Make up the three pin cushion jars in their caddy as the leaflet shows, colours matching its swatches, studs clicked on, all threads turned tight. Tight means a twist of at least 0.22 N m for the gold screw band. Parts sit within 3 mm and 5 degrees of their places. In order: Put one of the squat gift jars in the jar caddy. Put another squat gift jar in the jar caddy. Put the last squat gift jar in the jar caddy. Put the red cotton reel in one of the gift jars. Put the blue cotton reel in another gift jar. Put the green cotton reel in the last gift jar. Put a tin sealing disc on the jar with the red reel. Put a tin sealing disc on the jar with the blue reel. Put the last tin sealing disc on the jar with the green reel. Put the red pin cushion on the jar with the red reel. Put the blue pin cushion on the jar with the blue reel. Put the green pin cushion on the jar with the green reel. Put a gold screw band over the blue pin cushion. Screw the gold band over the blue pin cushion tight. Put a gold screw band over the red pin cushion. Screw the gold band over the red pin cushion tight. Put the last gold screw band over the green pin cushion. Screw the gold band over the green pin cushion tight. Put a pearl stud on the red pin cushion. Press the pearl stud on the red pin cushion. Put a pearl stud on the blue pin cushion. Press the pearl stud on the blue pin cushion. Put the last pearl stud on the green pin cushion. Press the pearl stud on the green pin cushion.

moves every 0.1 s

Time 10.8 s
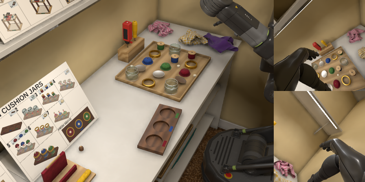C539 R613712693429541557457410511096t515488623i521606624m504606625r487607622l472604602e720748632 L578653631500600499591500458096t515512623i521394624m504394625r487393622l472396602e577626547

B501481489
B500490494
hold
R499499498
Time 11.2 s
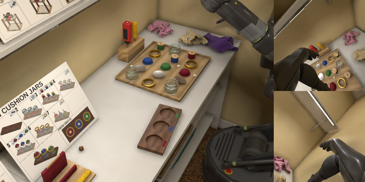C539 R618712698430541559457410511096t515488623i521606624m504606625r487607622l472604602e724748635 L582653637500600499590500456096t515512623i521394624m504394625r487393622l472396602e578626553

hold
hold
hold
hold
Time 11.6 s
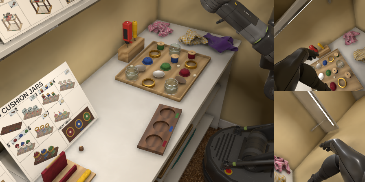C539 R618712698430541559457410511096t515488623i521606624m504606625r487607622l472604602e724748636 L582653637500600499590500456096t515512623i521394624m504394625r487393622l472396602e579626554

hold
hold
L495505491e498498489
L490512482e496497478
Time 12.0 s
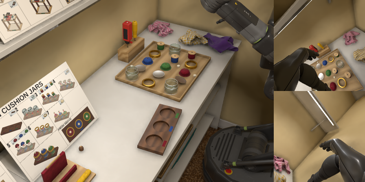C539 R618712698430541559457410511096t515488623i521606624m504606625r487607622l472604602e724748636 L582654637500600500590500456096t515512623i521394624m504394625r487393622l472396602e579626553

L483520470500497500500e490504467
L479526461500494500500e486512463
L476529458500491500500e485516462
L476530458500490500500e488517463
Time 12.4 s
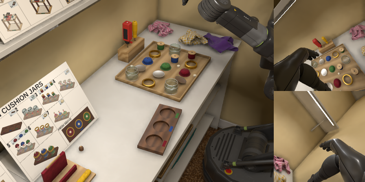C539 R618712698430541559457410511096t515488623i521606624m504606625r487607622l472604602e724748636 L573664622500600500593500463096t515512623i521394624m504394625r487393622l472396602e574629538

L477530458500489499500e490518463
L477530458500489499500e493518464
L476529458500489500500
L476530458499489500500
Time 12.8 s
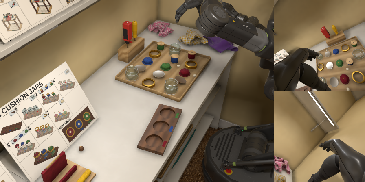C539 R618712698430541559457410511096t515488623i521606624m504606625r487607622l472604602e724748636 L564677604500600501598500478096t515512623i521394624m504394625r487393622l472396602e570637522

L477530459499488500500
L478531460500489500500
L479535463500491500500
L481540465500493500500
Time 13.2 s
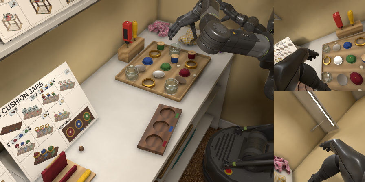C539 R618712698430541559457410511096t515488623i521606624m504606625r487607622l472604602e724748636 L555691588500600501600500493096t515512623i521394624m504394625r487393622l472396602e570647507

L483544470
L485547475
L487549477
L488548478
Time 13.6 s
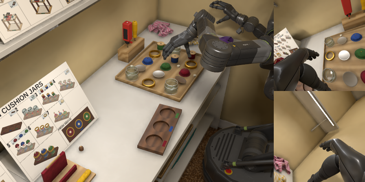C539 R618712698430541559457410511096t515488623i521606624m504606625r487607622l472604602e724748636 L548710576500600501600500496096t515512623i521394624m504394625r487393622l472396602e572659495

L489545479
L489540482
L492530487
L495519492
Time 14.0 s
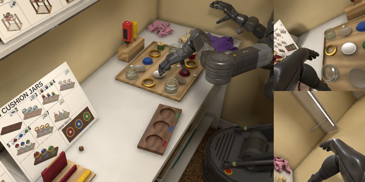C539 R618711698430541559457410511096t515488623i521606624m504606625r487607622l472604602e724748636 L544727568500600500600500496096t515512623i521394624m504394625r487393622l472396602e575667489

L498509496
hold
hold
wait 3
L499499502
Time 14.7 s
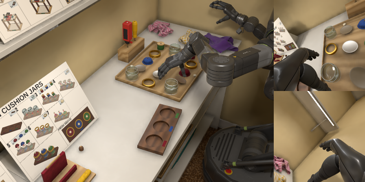C539 R618712698430541559457410511096t515488623i521606624m504606625r487607622l472604602e724748636 L544730567500600501600500496096t515512623i521394624m504394625r487393622l472396602e576668488

hold
hold
L500499501
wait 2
Lr500502500
Li501500500m501500500r500520501l501508504
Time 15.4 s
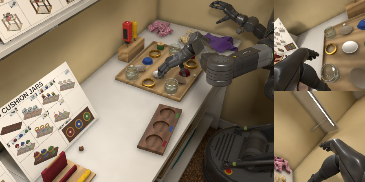C539 R618712698430541559457410511096t515488623i521606624m504606625r487607622l472604602e724748636 L543729567500600501600500496096t515512623i521394624m504394625r487394622l472396602e576668488

Li502500500r501552487l503537506
Li502500500m502500500r502561457l507561486
Lr502539448l506552460
Lr502512463l504524457
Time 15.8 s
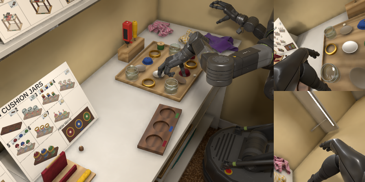C539 R618712698430541559457410511096t515488623i521606624m504606625r487607622l472604602e724748636 L543729567500600501600500496096t515512623i523394624m506394625r489459582l478458588e576668488

Lr501501489l500503472
Lr500500498l500500492
L500501501t500498501i500506501m500503500r500500497l500499496
L500509501t500495501i500508501m500505500
